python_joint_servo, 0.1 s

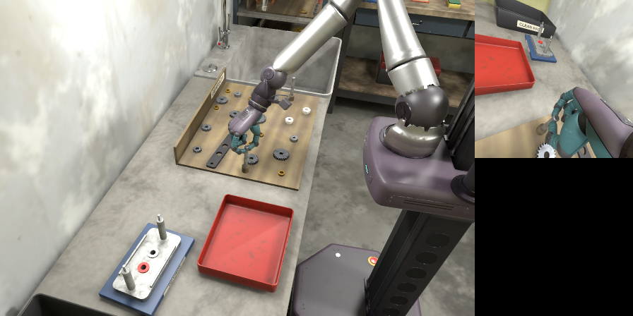R joints 58 53 49 112 2 19 -64, 486 -14 949, -11 13 -98, 77 64 0, 1, tips 18 34 106, 20 56 108, 7 43 69, -10 40 61, -21 40 56. Torso joints 772. Base. Camera 357 810 1697, 13 -72 -68, -98 -20 1
arm.servo_j([1.005, 0.917, 0.854, 1.954, 0.029, 0.324, -1.114])
arm.gripper.move(0.001)
arm.move_thumb(0.018, 0.034, 0.106)
arm.move_index(0.020, 0.056, 0.108)
arm.move_middle(0.007, 0.043, 0.069)
arm.move_ring(-0.010, 0.040, 0.061)
arm.move_little(-0.021, 0.040, 0.056)
torso.move(0.772)
base.move(0.000, 0.000, 0.000)

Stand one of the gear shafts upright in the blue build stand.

arm.servo_j([1.016, 0.885, 0.870, 1.956, 0.039, 0.349, -1.102])
arm.gripper.move(0.000)
arm.move_thumb(0.019, 0.041, 0.103)
arm.move_index(0.021, 0.049, 0.104)
arm.move_middle(0.007, 0.043, 0.067)
arm.move_ring(-0.010, 0.040, 0.059)
arm.move_little(-0.021, 0.040, 0.054)
